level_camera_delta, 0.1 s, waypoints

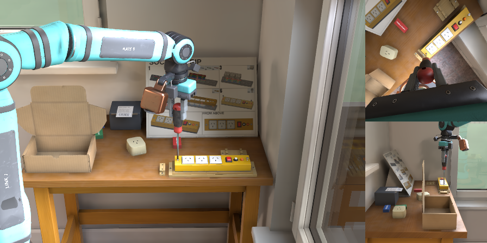R -14 703 1376, 2 100 4, 88 0 -48, 31. Base. Camera 918, 0 47 88, 100 0 0

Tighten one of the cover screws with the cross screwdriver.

R500492500499426500491 B500500500
